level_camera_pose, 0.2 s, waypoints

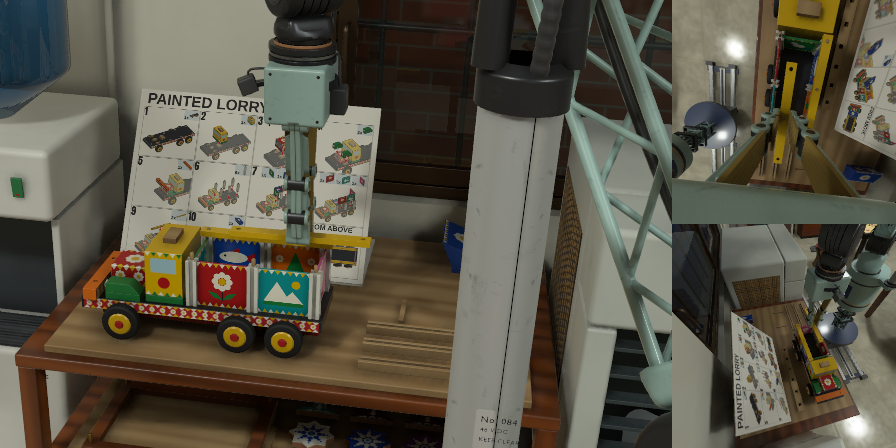R -28 555 1277, 1 100 0, 15 -1 99, 17. Camera 756, 2 40 92, 100 -4 0
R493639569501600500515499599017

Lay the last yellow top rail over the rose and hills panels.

R483641566500600500515500599009
